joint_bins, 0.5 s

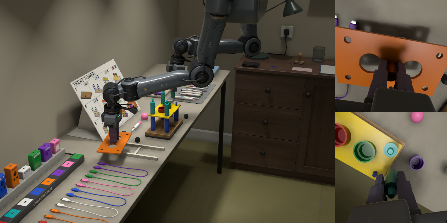R joints -11 8 -38 113 9 -90 -12, 317 -37 184, 13 11 -99, 67 -74 1, 21. L joints 7 -1 24 77 3 -84 -19, 432 386 85, 0 -6 -100, 13 -99 6, 16. Torso joints 638. Base. Camera -352 2002 926, 30 -88 -37, -95 -32 0

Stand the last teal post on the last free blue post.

130 135 107 129 130 131 142 46 128 128 128 128 128 128 128 28 128 128 128 128
